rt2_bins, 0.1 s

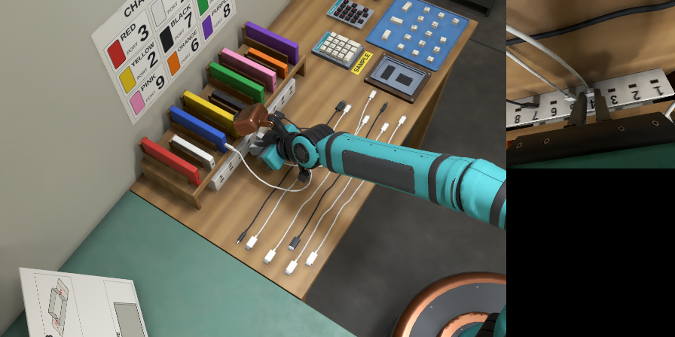R 801 -101 38, 75 -4 -67, 6 100 0, 15. Camera 380 472 1199, 30 -39 -87, -86 -51 -6

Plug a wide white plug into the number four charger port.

0 129 128 128 128 128 128 255
